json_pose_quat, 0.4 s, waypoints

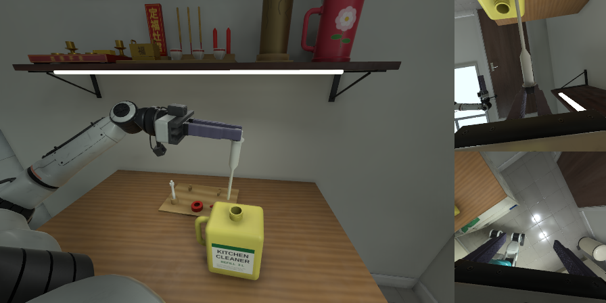R 386 -270 1152, 0 0 -100, 0 -100 0, 128. L 409 329 1206, 66 -74 -12, 74 67 1, 21. Base. Head 47 25. Camera 133 67 1331, 62 66 -42, 73 -69 0
{"right": {"position": [0.386, -0.270, 1.152], "rotation": [0.000, 1.000, 0.000, 0.000], "gripper": 0.128}, "left": {"position": [0.409, 0.329, 1.206], "rotation": [0.609, 0.307, 0.681, -0.267], "gripper": 0.021}, "base": [0.000, 0.000, 0.000], "head": [0.816, 0.429]}

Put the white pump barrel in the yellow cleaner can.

{"right": {"position": [0.386, -0.269, 1.152]}, "left": {"position": [0.387, 0.306, 1.216], "rotation": [0.641, 0.293, 0.645, -0.296], "gripper": 0.000}}
